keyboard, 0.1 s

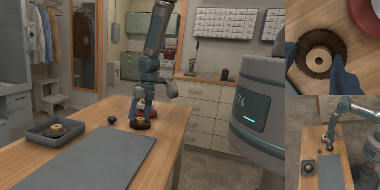R 36 343 854, 0 100 0, 91 0 42, 60. Base. Camera 1202, 2 26 96, 100 -7 0

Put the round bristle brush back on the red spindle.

> f1 s1
